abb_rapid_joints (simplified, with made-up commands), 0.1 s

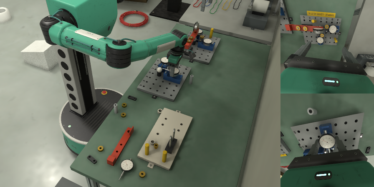R joints 95 6 -104 84 -83 77 70, 575 73 81, -1 0 -100, 11 -99 0, 55. L joints 104 71 -87 94 96 -106 23, 551 502 273, 0 0 -100, 0 100 0, 110. Torso joints 599. Base. Camera 1019 -975 1028, -38 60 -71, 85 53 0
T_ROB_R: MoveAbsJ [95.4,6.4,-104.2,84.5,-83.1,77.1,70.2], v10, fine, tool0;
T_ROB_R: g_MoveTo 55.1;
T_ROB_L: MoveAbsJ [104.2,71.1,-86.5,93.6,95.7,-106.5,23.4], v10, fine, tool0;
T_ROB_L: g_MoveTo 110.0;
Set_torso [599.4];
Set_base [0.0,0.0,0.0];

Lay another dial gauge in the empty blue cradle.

T_ROB_R: MoveAbsJ [95.3,6.5,-104.3,84.5,-83.2,77.0,70.7], v10, fine, tool0;
T_ROB_R: g_MoveTo 44.1;
Set_base [0.2,0.1,0.0];
